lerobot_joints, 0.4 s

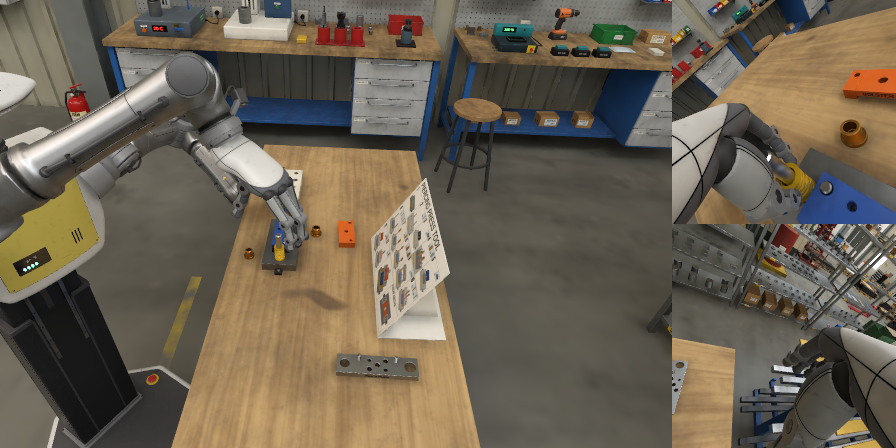R joints 121 23 -68 50 -100 92 -127, 658 129 573, 0 0 -100, 100 0 0, 104, tips 9 -10 133, 25 112 135, 7 113 135, -11 113 131. L joints -43 64 12 128 21 -88 114, 263 665 77, 5 2 -100, 1 -100 -2, 23, tips 15 -30 134, 26 -70 136, 7 -69 135, -11 -47 60. Torso joints 834. Base. Camera 1037 -303 1031, -39 67 -63, 85 53 3
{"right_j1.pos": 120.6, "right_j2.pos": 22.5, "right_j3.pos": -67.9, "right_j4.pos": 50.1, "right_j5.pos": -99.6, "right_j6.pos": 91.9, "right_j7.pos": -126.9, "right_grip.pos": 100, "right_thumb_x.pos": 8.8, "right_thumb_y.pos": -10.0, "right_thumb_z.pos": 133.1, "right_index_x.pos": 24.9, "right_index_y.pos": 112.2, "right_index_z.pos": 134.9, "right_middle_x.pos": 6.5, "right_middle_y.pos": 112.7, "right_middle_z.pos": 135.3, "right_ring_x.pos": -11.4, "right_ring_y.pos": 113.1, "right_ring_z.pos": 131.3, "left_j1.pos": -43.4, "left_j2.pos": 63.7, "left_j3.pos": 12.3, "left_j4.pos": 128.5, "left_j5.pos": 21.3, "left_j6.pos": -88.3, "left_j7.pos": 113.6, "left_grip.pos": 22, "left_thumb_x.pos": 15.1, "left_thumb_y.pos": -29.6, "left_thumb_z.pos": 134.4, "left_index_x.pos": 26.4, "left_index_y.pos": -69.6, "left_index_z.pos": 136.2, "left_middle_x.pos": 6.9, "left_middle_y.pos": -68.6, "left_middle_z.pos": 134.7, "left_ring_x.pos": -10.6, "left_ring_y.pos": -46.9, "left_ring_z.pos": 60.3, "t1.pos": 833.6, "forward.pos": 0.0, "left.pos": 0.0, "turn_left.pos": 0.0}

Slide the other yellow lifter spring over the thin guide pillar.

{"right_j1.pos": 120.6, "right_j2.pos": 22.5, "right_j3.pos": -68.0, "right_j4.pos": 50.1, "right_j5.pos": -99.6, "right_j6.pos": 91.9, "right_j7.pos": -126.9, "right_grip.pos": 100, "right_thumb_x.pos": 8.8, "right_thumb_y.pos": -9.9, "right_thumb_z.pos": 133.1, "right_index_x.pos": 24.9, "right_index_y.pos": 112.2, "right_index_z.pos": 134.9, "right_middle_x.pos": 6.5, "right_middle_y.pos": 112.7, "right_middle_z.pos": 135.4, "right_ring_x.pos": -11.4, "right_ring_y.pos": 113.1, "right_ring_z.pos": 131.4, "left_j1.pos": -43.5, "left_j2.pos": 63.6, "left_j3.pos": 12.4, "left_j4.pos": 128.5, "left_j5.pos": 21.3, "left_j6.pos": -88.2, "left_j7.pos": 113.5, "left_grip.pos": 8, "left_thumb_x.pos": 15.6, "left_thumb_y.pos": -33.1, "left_thumb_z.pos": 133.4, "left_index_x.pos": 25.9, "left_index_y.pos": -66.1, "left_index_z.pos": 135.3, "left_middle_x.pos": 6.9, "left_middle_y.pos": -67.7, "left_middle_z.pos": 133.9, "left_ring_x.pos": -10.6, "left_ring_y.pos": -46.4, "left_ring_z.pos": 60.2, "t1.pos": 833.6, "forward.pos": 0.0, "left.pos": 0.0, "turn_left.pos": 0.0}
